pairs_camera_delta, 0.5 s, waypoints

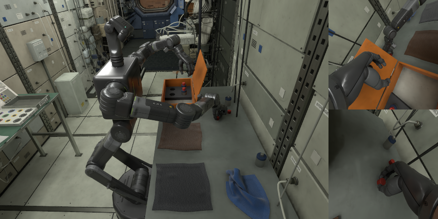R 355 52 1294, 7 83 55, 72 -42 55, 16, tips 16 31 124, 24 61 126, 6 62 125, -10 40 61, -21 39 55. L 143 -240 1287, 7 83 55, -77 -31 56, 41, tips 15 -19 124, 24 -75 125, 6 -75 125, -10 -40 66, -22 -39 59. Base. Camera 797, -7 -83 -55

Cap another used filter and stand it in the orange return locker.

R: position x=+0 y=-9 z=-8 rotation rx=+0.0 ry=+0.3 rz=+0.0 grip=-15 thumb thumb_x=+1 thumb_y=+14 thumb_z=-4 index index_x=-1 index_y=-8 index_z=-2 middle middle_x=+0 middle_y=-8 middle_z=-3 ring ring_x=+0 ring_y=+1 ring_z=-4 little little_x=+0 little_y=+1 little_z=-3 | L: position x=+0 y=+0 z=+0 grip=+1 thumb thumb_x=+0 thumb_y=+1 thumb_z=+0 index index_x=+0 index_y=+0 index_z=+0 ring ring_x=+0 ring_y=+0 ring_z=+0 little little_x=+1 little_y=+0 little_z=+0 | base forward=+0 left=+0 turn_left=+0.0
